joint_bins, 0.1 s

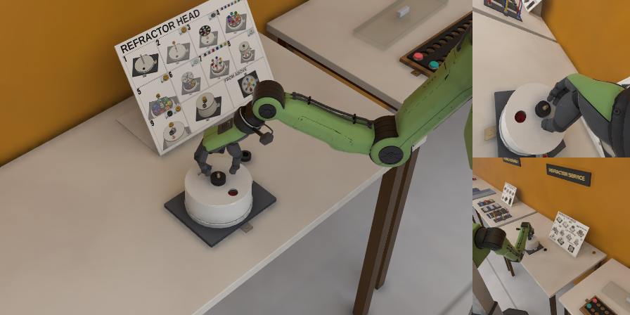R joints 26 -2 89 -79 -4, 615 -131 114, -1 0 -100, 100 7 -1, 40, tips 15 19 125, 24 75 125, 6 74 125, -10 40 65. Torso joints 827. Base. Camera 478 1016 1286, 6 -71 -70, -100 -10 1

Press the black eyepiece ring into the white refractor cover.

124 135 135 125 139 107 128 128 128 128 128 128 128 128 128 128 128 128 128 128 128 128
